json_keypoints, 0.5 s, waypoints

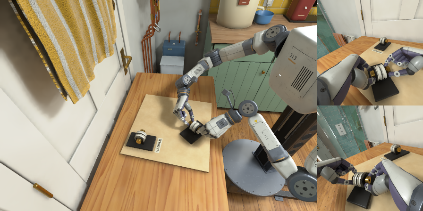R 547 -37 60, -31 77 -56, 88 45 13, 11, tips 14 29 124, 15 64 125, 7 45 62, -10 43 56, -22 42 51. L 514 23 64, 36 -39 -85, -86 -49 -13, 9, tips 15 -31 124, 15 -64 125, 6 -45 63, -10 -43 56, -22 -42 51. Camera 779 467 730, -11 -69 -71, -98 20 -4
{"right": {"points": [584.6, -129.1, 127.2, 533.5, -43.8, 58.4, 560.5, -30.0, 62.2], "thumb": [14.0, 29.3, 123.6], "index": [15.4, 64.5, 124.9], "middle": [6.6, 45.3, 62.4], "ring": [-10.1, 43.4, 55.7], "little": [-22.0, 42.1, 51.1]}, "left": {"points": [470.7, 70.5, 165.3, 501.2, 16.1, 61.7, 525.9, 30.3, 65.6], "thumb": [15.2, -30.8, 124.0], "index": [15.1, -63.9, 125.1], "middle": [6.0, -45.2, 62.8], "ring": [-10.1, -43.3, 55.9], "little": [-22.0, -41.8, 51.1]}}

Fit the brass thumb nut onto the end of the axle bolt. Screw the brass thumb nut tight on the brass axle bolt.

{"right": {"points": [623.4, -108.3, 119.1, 541.1, -39.9, 63.8, 556.6, -32.1, 54.0], "thumb": [15.3, 36.0, 122.6], "index": [16.7, 57.8, 123.5], "middle": [6.6, 45.4, 62.4], "ring": [-10.2, 43.6, 55.4], "little": [-21.6, 42.1, 51.2]}, "left": {"points": [435.5, 51.3, 149.8, 504.5, 17.5, 57.2, 519.5, 26.2, 67.3], "thumb": [17.2, -47.0, 118.9], "index": [18.1, -46.3, 119.1], "middle": [6.0, -45.3, 62.9], "ring": [-10.2, -43.6, 55.6], "little": [-21.6, -41.8, 51.2]}}
